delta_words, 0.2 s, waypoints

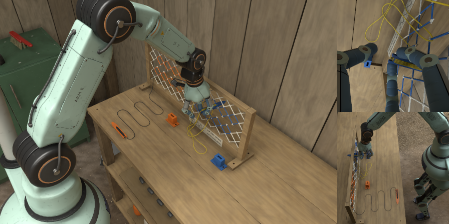R 109 758 832, 19 98 10, 86 -22 46, 30, tips 0 -36 147, 15 7 148, -15 7 148. Base. Camera 1742, -1 68 74, 100 1 0

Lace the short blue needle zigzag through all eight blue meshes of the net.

R left 31 up 8 near 17 tipaway 0 close 15i493499498m507499498 B500500500
